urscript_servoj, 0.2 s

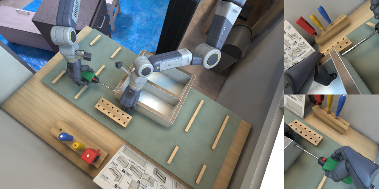R joints 35 77 -97 58 88 -60 27, 589 -181 118, -40 22 -89, 91 3 -40, 36, tips 15 19 125, 20 69 125, 3 70 125, -13 69 122, -28 67 109. L joints 5 42 -54 65 9 -68 45, 592 31 64, -4 1 -100, -100 1 4, 10, tips 14 -30 124, 19 -55 125, 3 -55 125, -13 -55 121, -28 -53 110. Torso joints 682. Base. Camera 798 170 840, -34 -12 -93, -49 87 7
servoj([0.6103, 1.3378, -1.6916, 1.0104, 1.5315, -1.0499, 0.4765]) # right
rq_move(160) # right
set_thumb([0.015, 0.019, 0.125]) # right
set_index([0.020, 0.069, 0.125]) # right
set_middle([0.003, 0.070, 0.125]) # right
set_ring([-0.013, 0.069, 0.122]) # right
set_little([-0.028, 0.067, 0.109]) # right
servoj([0.0916, 0.7392, -0.9353, 1.1341, 0.1485, -1.1813, 0.7883]) # left
rq_move(228) # left
set_thumb([0.014, -0.030, 0.124]) # left
set_index([0.019, -0.055, 0.125]) # left
set_middle([0.003, -0.055, 0.125]) # left
set_ring([-0.013, -0.055, 0.121]) # left
set_little([-0.028, -0.053, 0.110]) # left
set_torso([0.682])
set_base([0.000, 0.000, 0.0000])

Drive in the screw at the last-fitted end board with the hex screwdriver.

servoj([0.5917, 1.3397, -1.6856, 0.9918, 1.5501, -1.0693, 0.4748]) # right
rq_move(199) # right
set_thumb([0.023, 0.071, 0.100]) # right
set_index([0.020, 0.044, 0.117]) # right
set_middle([0.005, 0.054, 0.119]) # right
set_ring([-0.012, 0.064, 0.121]) # right
set_little([-0.026, 0.063, 0.109]) # right
servoj([0.0841, 0.7396, -0.9333, 1.1215, 0.1548, -1.1862, 0.7976]) # left
rq_move(255) # left
set_thumb([0.019, -0.061, 0.112]) # left
set_index([0.020, -0.036, 0.116]) # left
set_middle([0.004, -0.047, 0.121]) # left
set_ring([-0.013, -0.053, 0.120]) # left
set_little([-0.026, -0.049, 0.108]) # left
set_base([0.000, 0.000, -0.0001])
